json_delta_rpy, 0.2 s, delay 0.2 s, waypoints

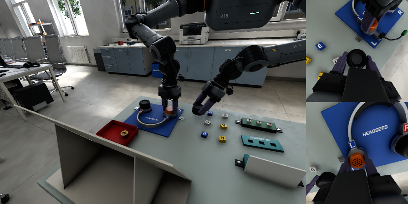R 428 -306 42, 0 0 -100, -34 -94 0, 44. L 410 -170 51, 20 -54 -82, -94 -35 0, 58. Base. Camera 992 -205 412, -83 -27 -49, -26 96 -8

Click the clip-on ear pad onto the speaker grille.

{"right": {"position": {"x": -0.2, "y": 0.3, "z": 0.9}, "rotation": {"roll": 0.0, "pitch": 0.0, "yaw": 0.1}, "grip": 0.57}, "left": {"position": {"x": -0.5, "y": -0.2, "z": 0.7}, "rotation": {"roll": 0.0, "pitch": 0.0, "yaw": 0.5}, "grip": 0.51}, "base": {"forward": 0.1, "left": -0.3, "turn_left": 0.0}}
